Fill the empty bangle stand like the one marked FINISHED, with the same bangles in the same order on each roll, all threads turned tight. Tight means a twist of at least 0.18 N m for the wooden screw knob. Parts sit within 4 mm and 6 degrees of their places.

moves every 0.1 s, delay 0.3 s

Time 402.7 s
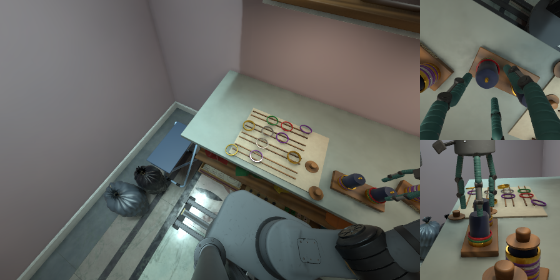C561 R684665283501600500423500437076e637563260

R451500519500500499500
R451500519500500499500
R451502519500500499500
R452504518500500499500e477494508
R452506518500500499500
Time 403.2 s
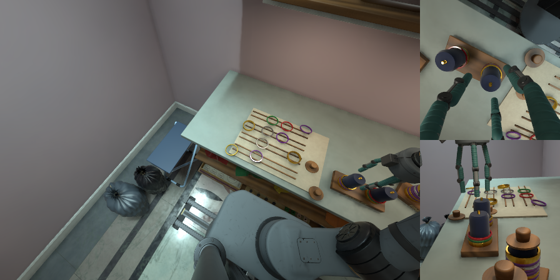C561 R656661294505600499422503437076e617550265

R453508517500500499500
R451510519500500499500
R452509519500500499500
R452509518500500499500
R452509518500500499500
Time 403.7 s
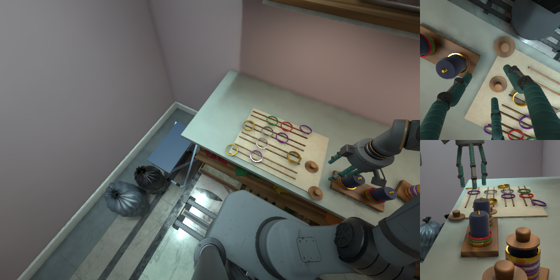C561 R630665305509600499423506437076e604547272

R452510519500500499500
R453510518500500499500
R453509518500500499500
R453509518
R453510518500500499500
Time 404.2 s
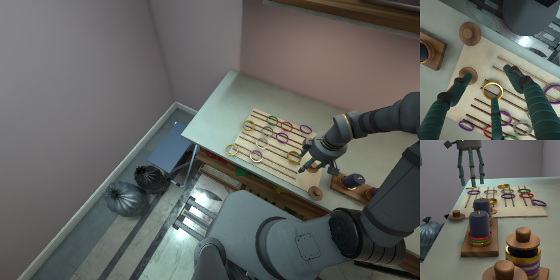C561 R606670314512599499423509437076e593548282

R452510518500500499500
R452509519501500499500
R453509519501500499500
R454510518500500498500e467515517
R453510518
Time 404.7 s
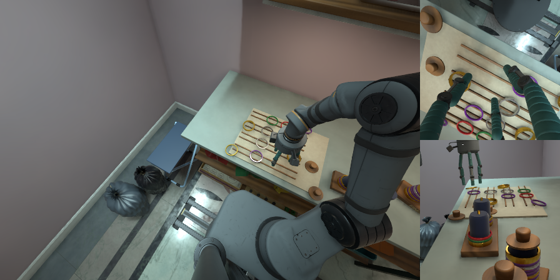C561 R577676325515599499423511437076e572553298

R452510518500500499500
R452510519501500499500
R453510519501500499500
R454509518501499499500
R458508517500499499500
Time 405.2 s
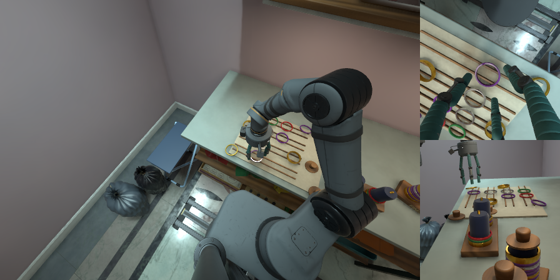C561 R551681336519598498424514437076e553562309

R468506513500500499500
R478504509501500499500
R490502504
R497501501
R500500500
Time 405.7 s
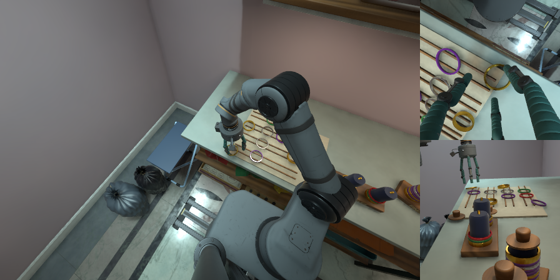C561 R529685344522598498424516437076e537569316

hold
hold
R500501499499496500500
R500502499498492500500
R499504498497489499500
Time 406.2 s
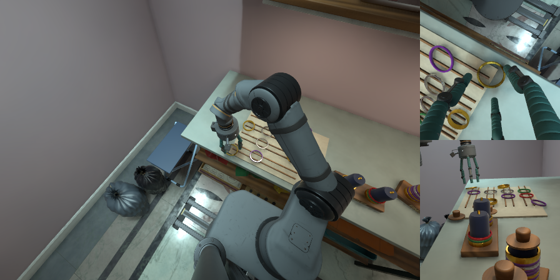C561 R527685345522598499424516437076e536570316

R499505498497488499500
R501510498497491500500
R503514499498494500500
R503513499
R502509500
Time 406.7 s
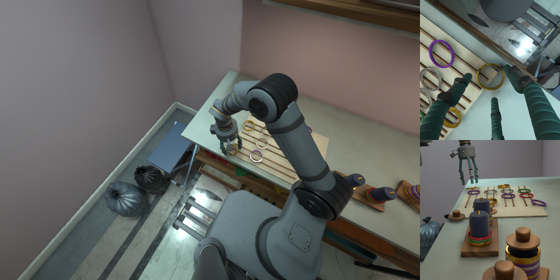C561 R527687344523597499436514424076e535571317

hold
hold
R500500500
R500500500500500500488
hold
